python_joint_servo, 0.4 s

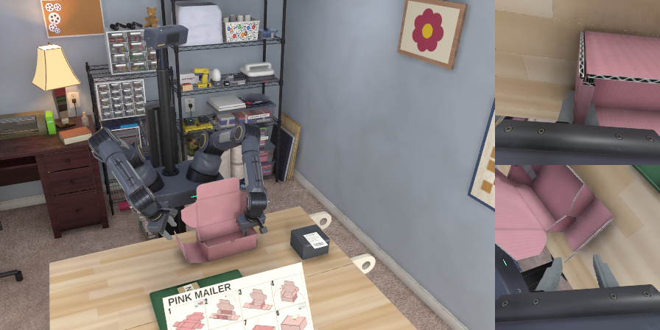R joints 10 48 16 67 -4 78 -46, 546 -144 137, -22 45 -87, 73 -51 -45, 48. L joints 0 62 2 64 -19 81 15, 524 182 23, -40 -1 -92, 3 -100 0, 9. Torso joints 591. Base. Camera 1902 -429 1120, -81 36 -46, 40 92 1
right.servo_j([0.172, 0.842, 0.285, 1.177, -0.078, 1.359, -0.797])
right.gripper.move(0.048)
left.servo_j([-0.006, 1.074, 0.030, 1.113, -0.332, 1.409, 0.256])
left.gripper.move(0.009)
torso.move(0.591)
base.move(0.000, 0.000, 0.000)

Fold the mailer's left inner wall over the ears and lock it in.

right.servo_j([0.321, 0.871, 0.290, 1.196, 0.087, 1.343, -0.724])
left.servo_j([-0.003, 1.094, 0.029, 1.095, -0.330, 1.430, 0.248])
left.gripper.move(0.000)
